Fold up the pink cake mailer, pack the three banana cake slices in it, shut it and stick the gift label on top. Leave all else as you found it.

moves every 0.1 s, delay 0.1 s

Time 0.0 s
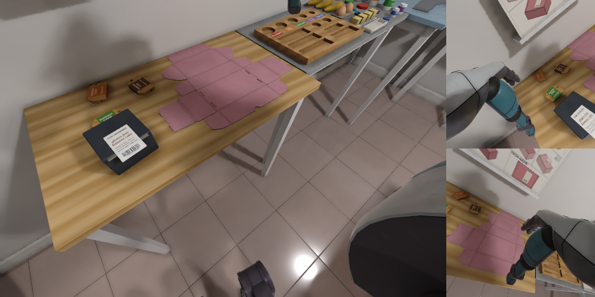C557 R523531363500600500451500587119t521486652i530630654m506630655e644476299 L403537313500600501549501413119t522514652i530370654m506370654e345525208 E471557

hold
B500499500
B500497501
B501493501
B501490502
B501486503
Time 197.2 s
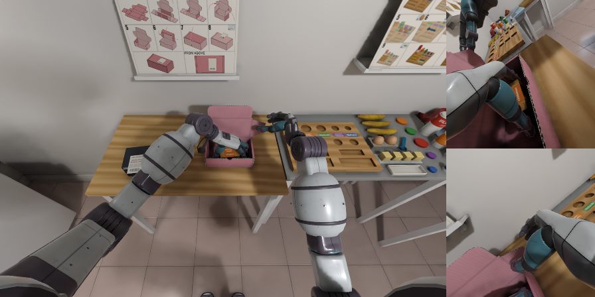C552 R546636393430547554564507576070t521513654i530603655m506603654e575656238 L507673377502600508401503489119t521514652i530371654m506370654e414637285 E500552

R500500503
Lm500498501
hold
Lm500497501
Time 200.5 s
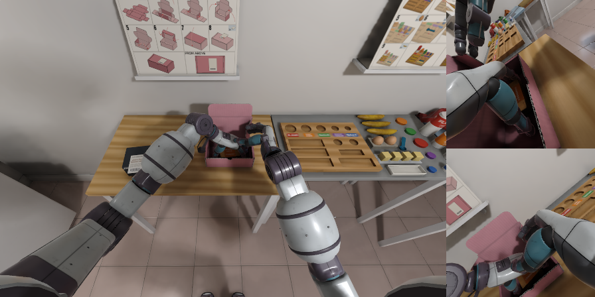C552 R523634373430546555564506577068t521513654i531599655m506604654e582656227 L507673377502600508401503490119t521514651i530370654m505368655e415637286 E500552

R537505503i498508500 Lt504495501m501502500
R520504504i498509500m500498500e519494499 L500509500t504493502
Ri498510500m500495500e507498501 Lt504493502m501502501
Ri497511500m501493500 Lt504494501
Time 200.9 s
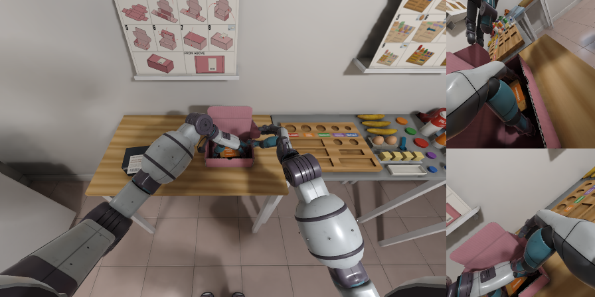C552 R534635372430546554564507577070t521513654i531598655m505608655e593652222 L507673377502600508401503490119t522515651i530370654m506368654e414637285 E500552

Ri497512499m501492500 Lm501503501
Ri497513499m501491499 Lm501504501
Ri498514499m501490499 Lt503494501
Rm501489499 Lt503495502m501505502
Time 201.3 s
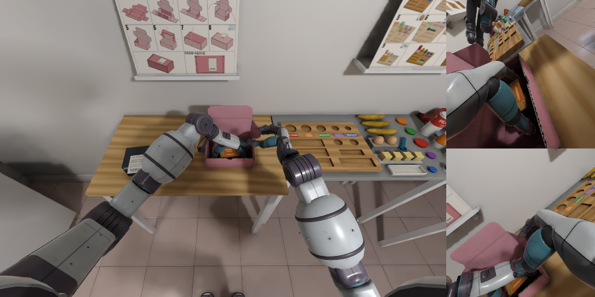C552 R534635372430546554564506577071t521513654i530599654m505608655e594652223 L507673377501600508401502490119t522513651i530370654m506367654e414637285 E500552

Ri498515500m501488499 Lm501506502
Ri498515499m502488498
Ri498516499m502487498 Lt502495501
Ri498517499m502487498 Lm501505501
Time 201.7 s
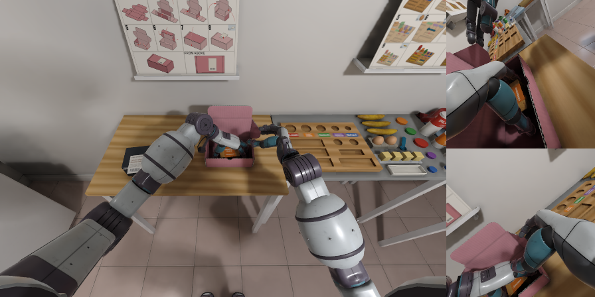C552 R534634372430546555564506577070t521513654i530600654m506606655e594652223 L507673377502600508401503490119t522513652i530370654m506369655e414637285 E500552

Ri499506500m500495500
Ri501492501m499505501 Lm501505501
R502500501500499500500t500498500i502492501m499510501
R510500499499496497500t500494500i501498501m499512501 Lt501495501
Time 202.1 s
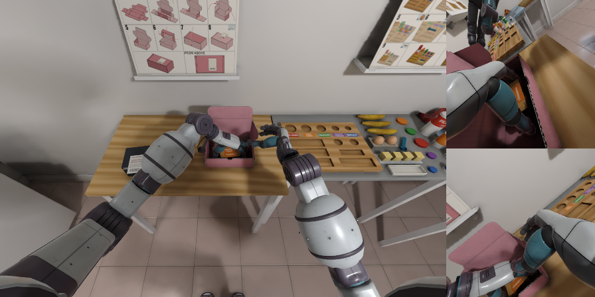C552 R534635372430546554564507577071t521513654i529609654m506599654e594652222 L507673377502600508401503490119t523513651i530370654m506368654e414637285 E500552

R519500498499492494500t500491499i501505500m500512500 Lm501506501
R522501499499487493500t500489500i500508500m500511500 Lm501507501
R520503501498485492500t500489500i500510500m500511500
R515506504498484491500t500489500i500510500m500511500e563460522 Lt500496500
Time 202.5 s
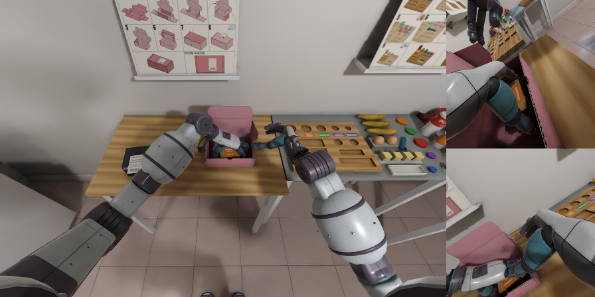C552 R541635371427553544554503584092t521502653i530614655m506614654e608646225 L507673377502600508401503490119t522513652i530370654m506368654e414637285 E500552

R510510506498484490500t500490500i500507501m500511500e555460525 Lm500507501
R507513508498484490500t501490499i500507500m500510500e545462527
R504514509498484491500t501490497i500510497m500510498e536464529
R501514510498485491500t500489495i500511495m500511496e530467530 Lm501508502
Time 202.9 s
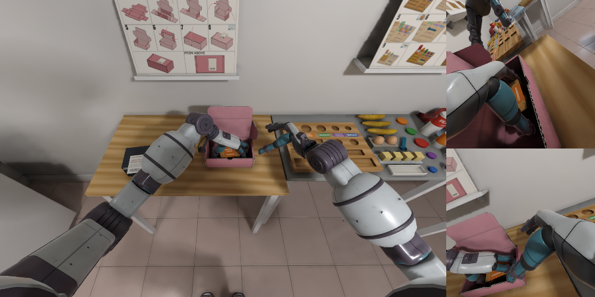C552 R544640372428564527535499594119t521487652i530626655m506628655e630631234 L507673377501600508401502490119t522513651i530370654m506369654e414637285 E500552

R500515510498485491500t500490494i500508495m500511494e524470532
R498515510498484491500t500489494i500514492m500511493e518474532
R498515511498484491500t500489493i500509492m500511492e512477531
R497517512498486491500t503491495i500512491
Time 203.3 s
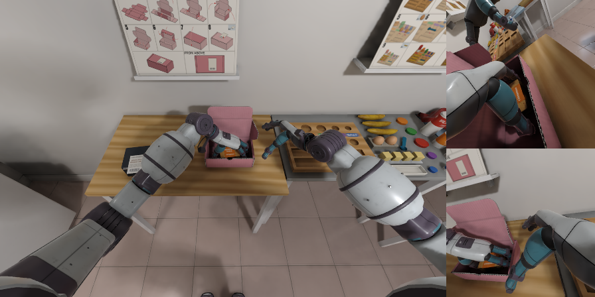C552 R544646375433573510514499599119t522474645i530638648m506642647e640619246 L507673376502600508401503489119t522513651i530370654m506369654e414637285 E500552

R497519512498488493500t501495496i500508495
R498515507498493496500t499499498 Lt500495501
hold
hold
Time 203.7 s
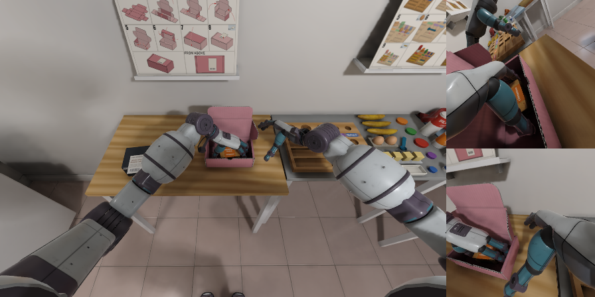C552 R543652378438579500500500600119t522468641i530648642m506648643e641614256 L507673377502600508401503489119t522513651i530370654m506370654e414637285 E500552

R500500501
Lt500495501
Lt500495501
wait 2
R500502501
hold
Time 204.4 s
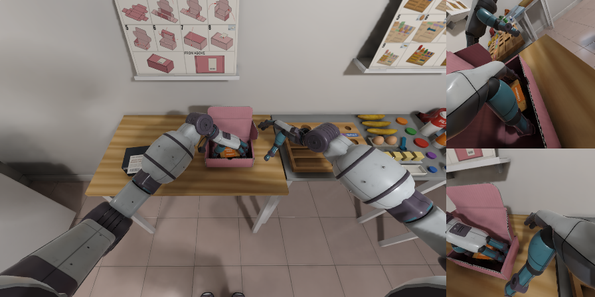C552 R543652378438579500500500600119t522469641i530648642m506648643e641614256 L507673377502600508401503489119t522513651i530370654m506370654e414637285 E500552

R500502500 Lt499495501
hold
hold
Lm501508501
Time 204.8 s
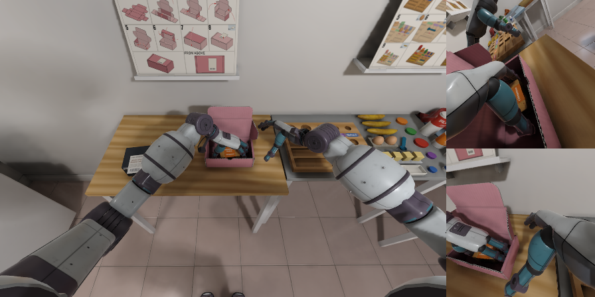C552 R543652378438579500500500600119t522469641i530648642m506648643e641614256 L507673377502600508401503489119t522513651i530370654m506370654e414637285 E500552

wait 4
Lm500506502
hold
hold
hold
Lt500495501
Lm501505501
hold
hold
Lm500504501
hold
hold
hold
Lm500503501
hold
hold
hold
Lm501503501
hold
Lm501502501
hold
hold
Lm500502500
hold
hold
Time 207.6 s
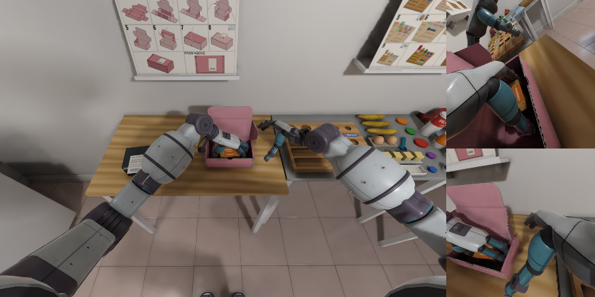C552 R543652378438579500500500600119t522469641i530648642m506648643e641614256 L507673377502600508401503489119t521513651i530370654m506370654e414637285 E500552

Lm500502501
hold
hold
hold
hold
Lm500501501
hold
hold
hold
Lt501496501
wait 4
Lm501501501
hold
hold
Lm500500501
R498502502t500502501i500497502m500498502
R489505502i500497501m500499500
R478509502t500505503i500496502m500498501
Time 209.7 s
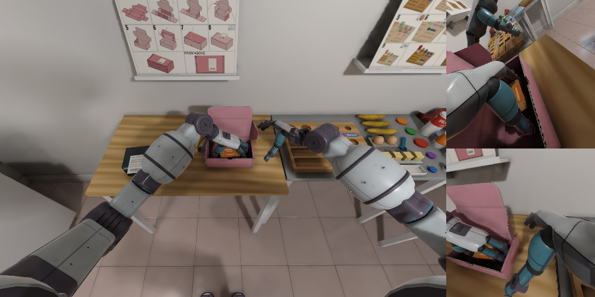C552 R543652378438579500500500600119t522469641i530647642m506648643e640615256 L507673377502600508401503489119t522513651i530370654m506370655e414637285 E500552

R473513501t500499500i500499500m500499500
R475516502t500502501i500499501m500499501
R482522501500499499500t500504502i500497502m500498501
R489526501t500506502i500496502m500497501 Lt500496501
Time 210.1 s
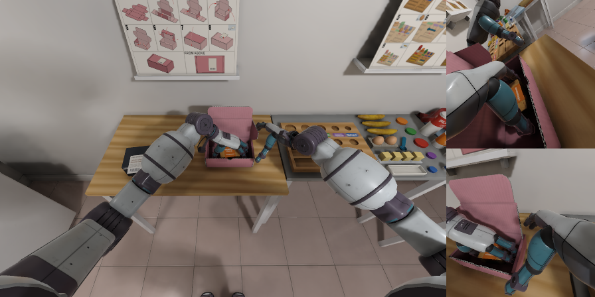C552 R534657378438579500500500600119t522471643i530644644m506646644e634621258 L507673377502600508401503489119t522512651i530370654m506370655e414637285 E500552

R496519501t500498498i500502499m500500501
R499508501m500501500
Rt500495498
hold
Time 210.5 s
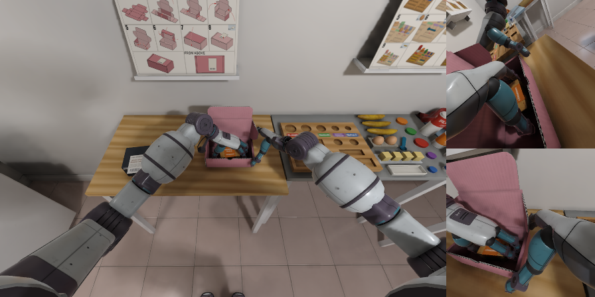C552 R531663378439579499499500600119t522473643i530644644m506645645e631624258 L507673377502600508401503489119t522513651i530370654m506370655e414637285 E500552

Rt500499500
hold
Lm500499500
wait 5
Rt500502501i500499501m500499501
Rt500505504i500495504m500495504
Rt500508506i500492506m500492506
Rt500510507i500490507m500490507 Lt501496501
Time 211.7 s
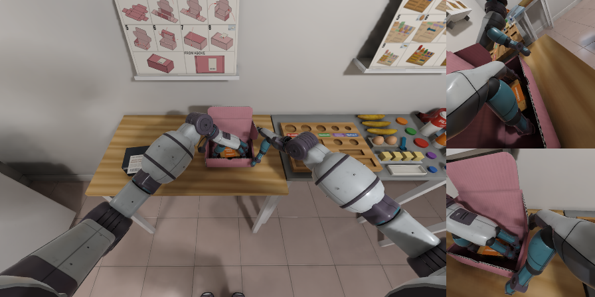C552 R531664378439579499499500600119t521472644i530644645m506644646e631624258 L507673377502600508401502489119t522512651i530370654m506370654e414637285 E500552

Rt500509505i500489506m500489506
Rt500504502i500489505m500489504
Ri500497501m500489502
Rm500489500
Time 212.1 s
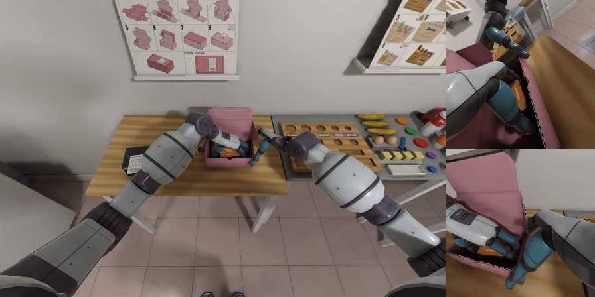C552 R531663378439579499499500600119t521479649i530634652m506630654e631624258 L507673377502600508401502489119t522512651i530370654m506370654e414637285 E500552

Rt500511504i500493503m500501500
Rt500523506i500487504m500499500
Rt500534508i500482505m500495501
Rt500534507i500480505m500491501 Lm500499501
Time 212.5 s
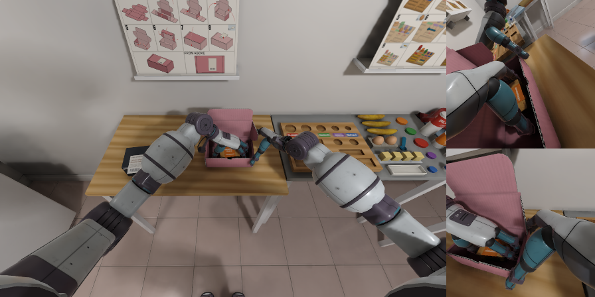C552 R531663379439579500499500600119t522480650i529632653m506627654e631624258 L507673377502600508401502489119t522512651i530370654m506370654e414637285 E500552

Ri500480505m500489501
Rt497529505
hold
hold
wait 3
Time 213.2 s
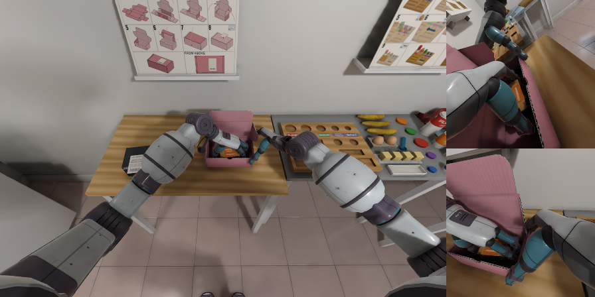C552 R531663378439579499500501600119t523484651i529630653m506627655e631624258 L507673377502600508401503489119t521512651i530370654m506370655e414637285 E500552

Rt496529505
hold
Lm500498500
hold
Rt495528505i501481505 Lm501498500
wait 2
R499504502501499500500 L500487498t500493503i500506501m500502500
L500464496t500495503m500505500
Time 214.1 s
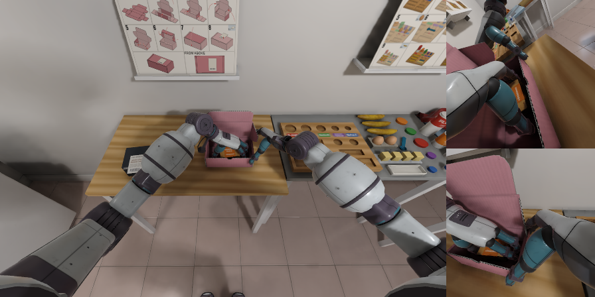C552 R531663378439579499500501600119t523484651i530630653m506627655e631624258 L507673377501600508401502489119t521512651i530371654m506369655e414637285 E500552

R499503501 L499444497
L496444495m500505500
L487452493499498499500t500497500i500502500m500499500
L478460492498496497500t500501499i499500500m500501500
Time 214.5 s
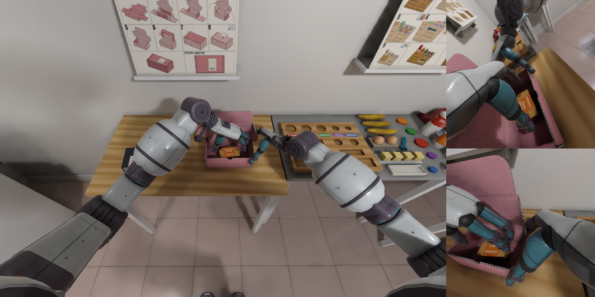C552 R531663378438579499500501600119t522484651i530630653m506627655e631624258 L506652374502600508401503489111t522507654i530377655m506375655e411633288 E500552

L473476490496491494500t500501500i500501500m500501500e482503484
L473489490494487491500i500499500m500502500e484511473
L475499489494485490500
L475501490494484489500m500501500
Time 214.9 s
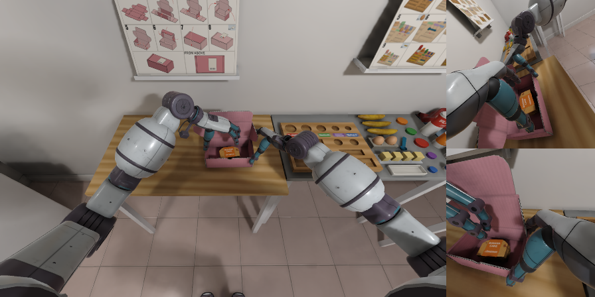C552 R531663378438579499500501600119t521484651i530630653m506627655e631623258 L496643370511599504404511475111t522508654i530377655m506376655e404634283 E500552

L475503490494484489500
L474504490494483490500
L475503490495483490500
L476504490495484490500
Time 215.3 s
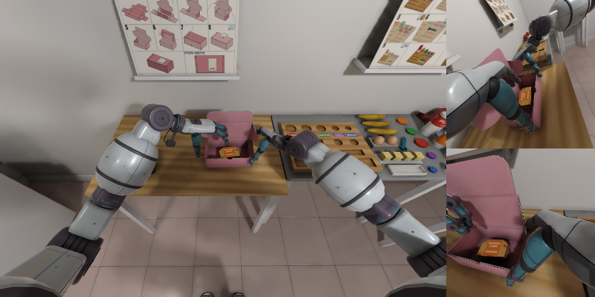C552 R531663378438579499499501600119t521484651i530630653m506627655e631623258 L487643366525597500415522453111t522507654i530377655m506377654e398639268 E500552

L477504491495484489500
L477503491494484489500e498512460
L477503491494484490500e501511461
L478502491495484490500
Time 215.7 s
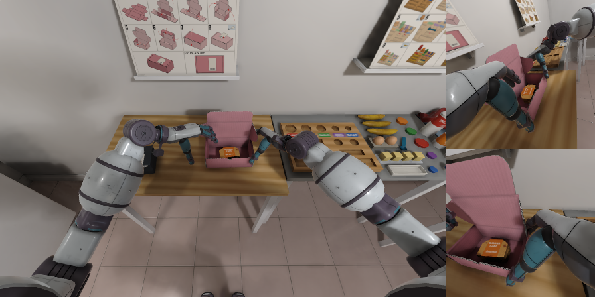C552 R531663378438579499499501600119t521484651i530630653m506627655e631623258 L477644362540592500432530433110t522507654i530377655m506377654e395643252 E500552

L479502492495484490500
L479502493495484490500
L479502496495484490500
L479501499494484490500
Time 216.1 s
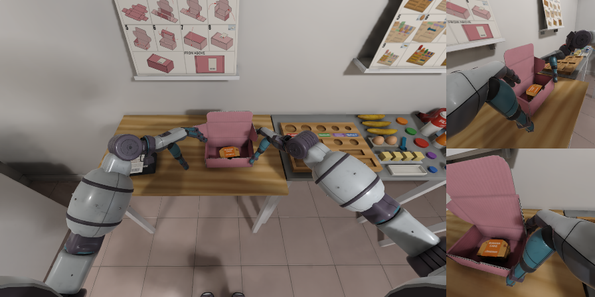C552 R531663378438579499500501600119t521484651i530630653m506627655e631623258 L469644359552585505453533418110t522507654i530377655m506377654e396647237 E500552

L480501502494484490500
Rt496528505i500482504m500489501 L481500505495484490500e519509479
L483501508495484490500
L484500511495484490500
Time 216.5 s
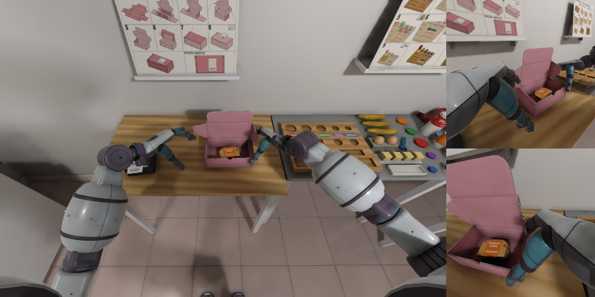C552 R531663378438579499499501600119t521484651i530629654m507627655e631623258 L461643360563577512478532408110t522507654i530377655m506377654e401650227 E500552

L486500514495484490500
L487499516495484490500
L489499518495483490500
L490499519495483490500
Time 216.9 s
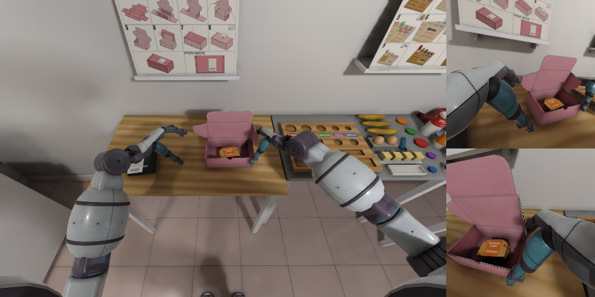C552 R531663378439579499499501600119t521484651i530628654m507627655e631624258 L455642366570568521504526403110t522507654i530377655m506377654e411654223 E500552

L491499520495484490500e519506504
L492498521495484490500e512503506
L493497523495483490500e508502509
L497496525495483490500e508501511
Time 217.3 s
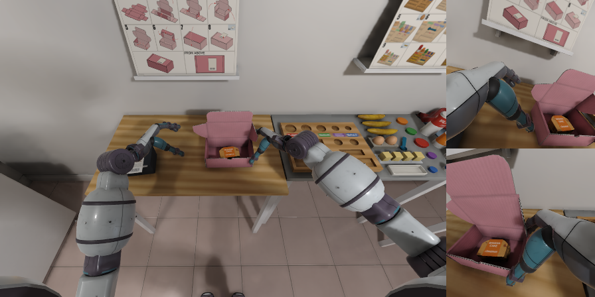C552 R531663378439579499500501600119t521484651i531628654m507627655e631624258 L451641375574559533529516406110t522507654i530377655m506377654e419656225 E500552

Rt497528505i499485504m500488501 L505496525494484490500e509501514
L512494525495484490500e516502516
L520494522495483490500e526504515
L527494519495484491500e530505514
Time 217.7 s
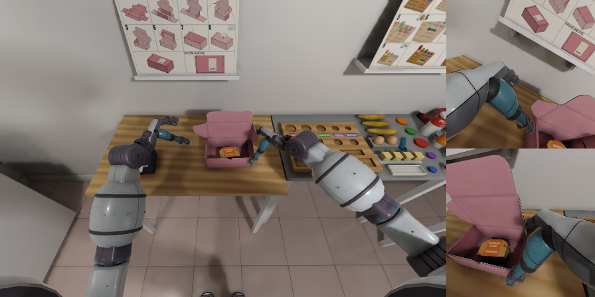C552 R531663378439579499499501600119t521484651i530630653m507627655e631623258 L453639385573551545551503414110t522507654i530377655m506377654e423657230 E500552

L536493518496487493500e523502517
L538493518497491495500e511500520
L526496512498495497500e503499515
L510499505499498499500e501499506
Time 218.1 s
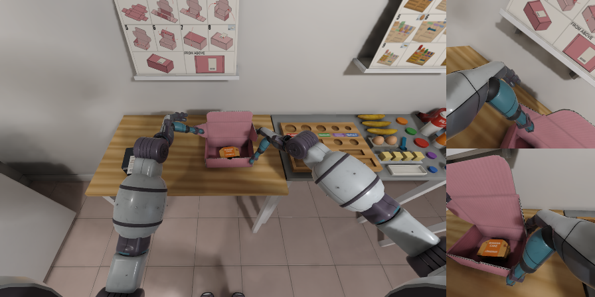C552 R531663378439579499499501600119t521484651i530630653m507627655e631623258 L466636393570546554564493424110t522507654i530377655m506377655e431657237 E500552

Le500500501
hold
L501501499t500501499i500502500m500502500
L504499495t500497499i500505500m500505500e490499496
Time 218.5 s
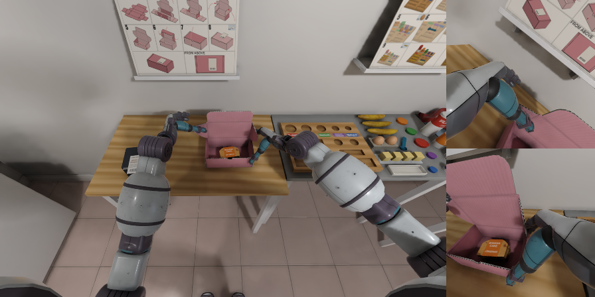C552 R531663378439579499499501600119t521484651i530630653m507627655e631623258 L467636393570546555565492424110t522507654i530377655m506377654e431657238 E500552

Rt497527505m499488501 L508500488t500494500i500508500m500508500e481498491
L509501484t500491500i500509500m500510500e476497489
L509501482t500490500i500510500m500511500e478497488
L508501479t500489500i500510500m500511500e486499483
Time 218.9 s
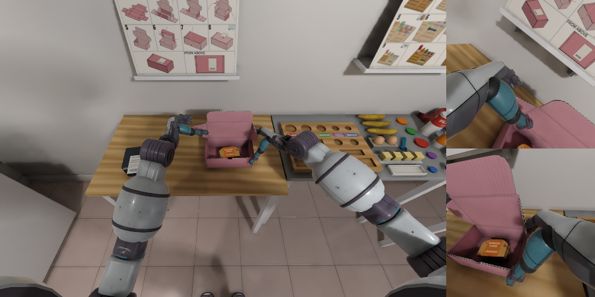C552 R531663378439579499499501600119t521484651i530630653m506627655e631623258 L470635388570546555565492424092t522499654i530387655m506387654e426657236 E500552

L508503474t499490500i500504500m500505500e496501476
L510505472t500496500i500504500m500504500e504503473
L513504473t500497500i500503500m500501500e507502474
L518504476t500501500i500501500m500501500e501500479
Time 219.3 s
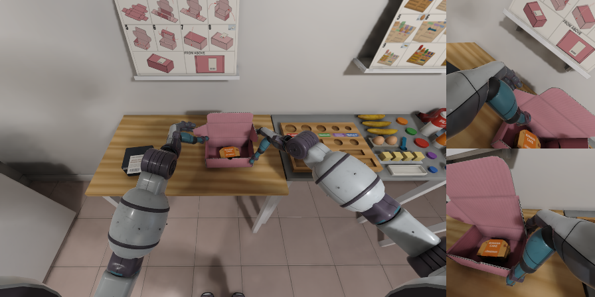C552 R531663378439579499499501600119t521484651i530630653m506627655e631623258 L474636378569546555565493424075t521489653i530395655m506393655e423657227 E500552

L521503480t500496500i500502500m500503500e496499485
L525503486t500491500i500505500m500505500e501500493
L529502493t500488499i500507499m500506499e505501502
L532499500t500492500i500507500e503501513
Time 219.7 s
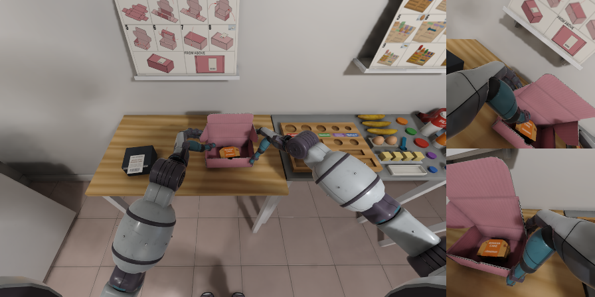C552 R531663379439579499499501600119t521484651i530629654m506627655e631623258 L482638370569546555565493424067t522483654i530397655m506396655e424657220 E500552

L531498506t500506500i500499500m499500500e498500521
L529498512m500499500e497499527
L526497518m500499501e502499530
L521497522e502498533
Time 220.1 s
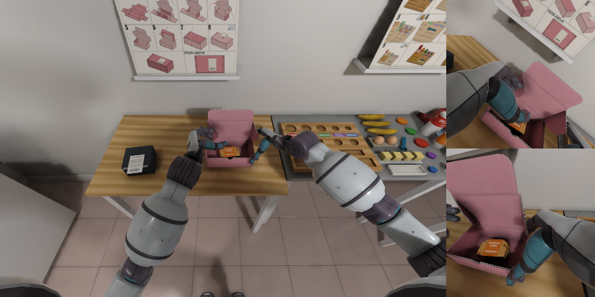C552 R531663379438579499500501600119t521484651i529630653m506627655e631623258 L494636373569546555565492424068t521485653i529397654m506397654e425657227 E500552

L517498523i501499500e504498530
L509498517e503498520
L504500507e502499508
Le499500502
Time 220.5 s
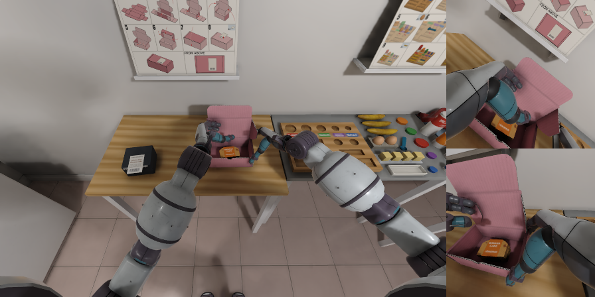C552 R531663379439579499500501600119t522484651i529630653m506626655e631624258 L500635380570546555565492424069t521487653i530398654m506397655e427657238 E500552

hold
hold
Rt496526505i502482504 L499501499i500497501
L491503486
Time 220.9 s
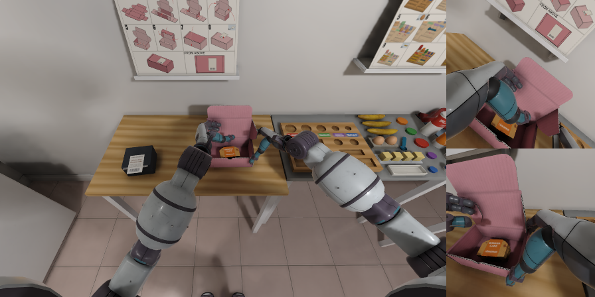C552 R531663378439579499500501600119t522484651i529630653m506626655e631624258 L500635380570546555565492424069t521487653i530398654m506397655e427657238 E500552

L481505473
Ri501486504m499488501 L472507469i500497500e471496465
L466505475e466493470
L460504487500500500500e462490480
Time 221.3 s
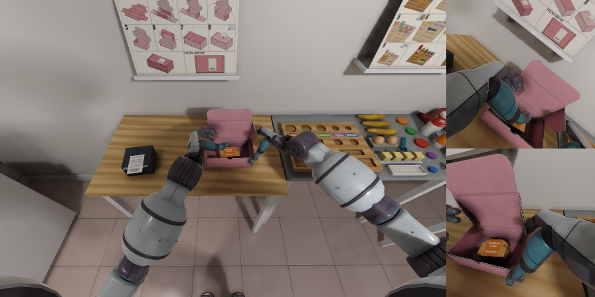C552 R531663379439579499500501600119t522484651i530629654m506627655e631624258 L492637370570546555565493424071t522487653i530395655m506397655e421656228 E500552

L460503497i500501500e463489489
L473500502i500502500e475492496
L489500501e490496499
hold
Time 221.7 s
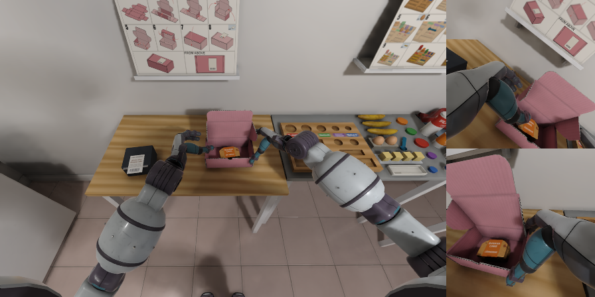C552 R531663378439579499500501600119t521484651i530629654m506627655e631624258 L479638368570546555565492424070t522487653i530396655m506397655e407653222 E500552

hold
hold
hold
L500501500
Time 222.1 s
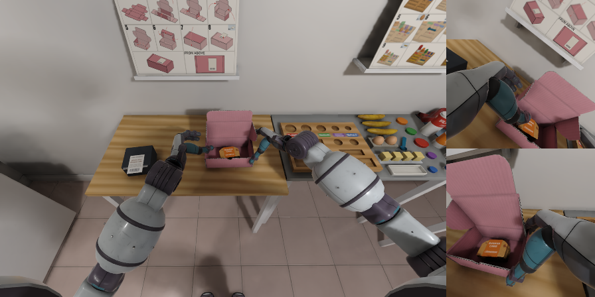C552 R531663378439579499500501600119t522484651i530629654m506627655e631624258 L479638368570546555565493424070t522487653i530396655m506397655e407652222 E500552

L500501501
L500501501
hold
hold
L499498493504505505500t500497500i500502500m500504500
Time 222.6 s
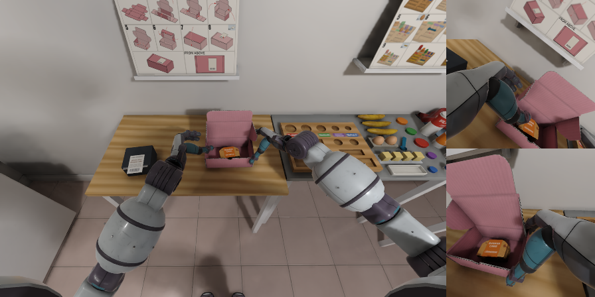C552 R531663378439579499500501600119t522484651i530629654m506627655e631624258 L479638368570546555565493424070t522487653i530396655m506397655e407652222 E500552

L499496486509510510500t500495500i500506500m500505500
L497495482511512512500i500509500m500505500
L498495483511512511500t500496500i500504500m500505500
L502495485511513511500t500496500i500504500m500505500
